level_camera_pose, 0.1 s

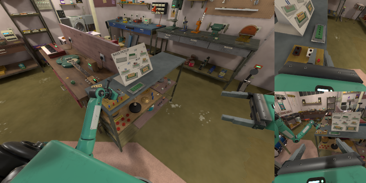R 330 289 244, -83 26 49, 48 -10 87, 110. L -118 527 557, 57 57 59, 72 0 -70, 26. Base. Camera 1446, 0 67 74, 100 0 0
R582572311417526549548490587110 L471632389557557559572500430026 B500500500

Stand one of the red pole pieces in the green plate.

R583572311 L468633386557557559572500430026
